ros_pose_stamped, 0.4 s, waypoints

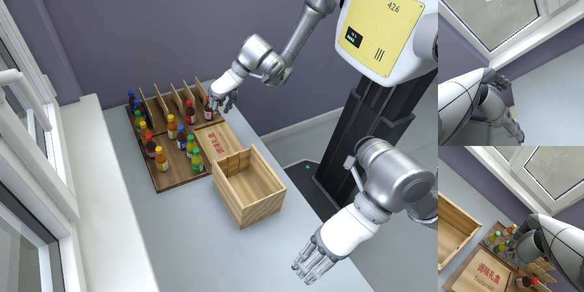R 527 -137 260, 1 -8 -100, 100 3 1, 4, tips 16 36 134, 17 65 136, 7 47 81, -11 43 71. L 566 412 332, 0 0 -100, -98 -17 0, 104, tips 9 10 133, 25 -112 135, 7 -113 135, -11 -113 131. Base. Camera 867 538 964, -28 -58 -76, -90 43 0
right_pose: {position: {x: 0.5268, y: -0.1370, z: 0.2596}, orientation: {x: 0.697, y: 0.716, z: -0.024, w: 0.032}}
right_gripper: {position: 0.0036}
right_thumb: {thumb_x: 0.0162, thumb_y: 0.0363, thumb_z: 0.1338}
right_index: {index_x: 0.0169, index_y: 0.0651, index_z: 0.1356}
right_middle: {middle_x: 0.0068, middle_y: 0.0471, middle_z: 0.0806}
right_ring: {ring_x: -0.0107, ring_y: 0.0434, ring_z: 0.0714}
left_pose: {position: {x: 0.5658, y: 0.4118, z: 0.3321}, orientation: {x: 0.766, y: -0.643, z: 0.001, w: 0.001}}
left_gripper: {position: 0.1037}
left_thumb: {thumb_x: 0.0088, thumb_y: 0.0099, thumb_z: 0.1331}
left_index: {index_x: 0.0249, index_y: -0.1125, index_z: 0.1348}
left_middle: {middle_x: 0.0065, middle_y: -0.1126, middle_z: 0.1353}
left_ring: {ring_x: -0.0114, ring_y: -0.1133, ring_z: 0.1313}
base: {forward: 0.0000, left: 0.0000, turn_left: 0.000}

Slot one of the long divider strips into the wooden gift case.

right_pose: {position: {x: 0.6375, y: -0.3141, z: 0.2131}, orientation: {x: 0.692, y: 0.715, z: -0.028, w: 0.095}}
right_gripper: {position: 0.0038}
right_thumb: {thumb_x: 0.0160, thumb_y: 0.0362, thumb_z: 0.1338}
right_index: {index_x: 0.0161, index_y: 0.0656, index_z: 0.1355}
right_middle: {middle_x: 0.0067, middle_y: 0.0470, middle_z: 0.0805}
right_ring: {ring_x: -0.0107, ring_y: 0.0434, ring_z: 0.0715}
left_pose: {position: {x: 0.5662, y: 0.4112, z: 0.3320}, orientation: {x: 0.766, y: -0.643, z: 0.001, w: 0.002}}
